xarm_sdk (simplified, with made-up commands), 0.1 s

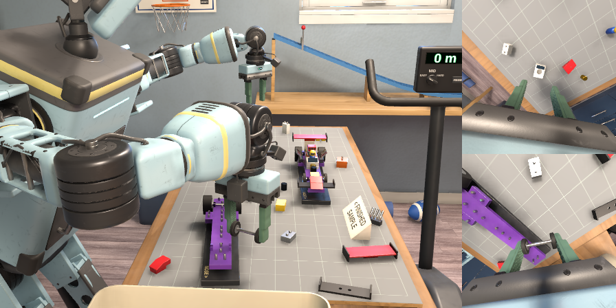R 481 -147 87, 0 0 -100, 94 -33 0, 59. L 353 674 144, 0 0 -100, -65 -76 0, 48. Base. Camera 632 -934 528, -21 92 -34, 98 22 -1
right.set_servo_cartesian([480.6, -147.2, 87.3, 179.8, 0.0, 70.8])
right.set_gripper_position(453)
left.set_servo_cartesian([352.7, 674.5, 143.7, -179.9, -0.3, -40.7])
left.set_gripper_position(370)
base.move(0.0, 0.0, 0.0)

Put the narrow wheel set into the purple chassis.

right.set_servo_cartesian([454.9, -154.2, 89.2, 180.2, 0.0, 87.5])
right.set_gripper_position(376)
left.set_servo_cartesian([352.9, 674.4, 143.4, -179.9, -0.2, -40.7])
base.move(-0.1, 0.0, 0.0)
